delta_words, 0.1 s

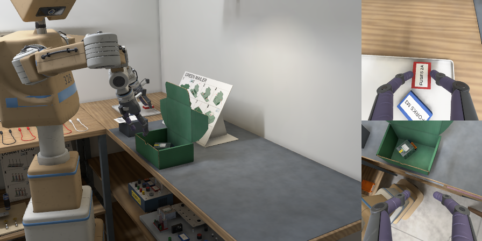R -167 477 1388, 20 92 33, 71 9 -70, 48, tips 0 -33 146, 0 32 146. L -206 619 2243, 42 87 28, 55 0 -83, 35, tips 0 26 146, 0 -25 146. Base. Camera 659, -1 30 95, 100 2 0

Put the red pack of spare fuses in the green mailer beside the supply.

R right 0 tipaway 0 open 1t500500500i500500500 L up 31 near 7 cw 1 close 15t500483494i500523492 B500500500
